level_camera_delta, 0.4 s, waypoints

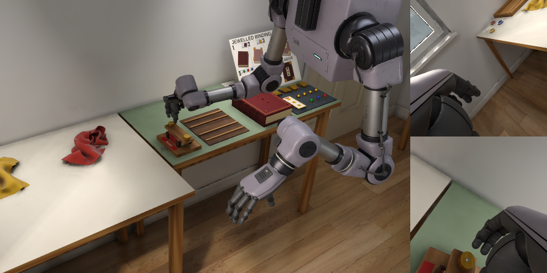R -99 932 1544, -1 100 0, -41 0 91, 37, tips 15 21 124, 23 73 125, 5 73 125, -11 40 66, -27 38 59. L 152 767 832, 0 100 0, 94 0 34, 96, tips 15 12 123, 26 -105 124, 5 -106 125, -16 -106 122, -40 -102 103. Base. Camera 1039, 2 55 83, 100 -4 0

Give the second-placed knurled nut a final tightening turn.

R548492431500423499499t500500500i500500500m500501500r500500500l500500499 L501500500500500500500t500500500 B500500500
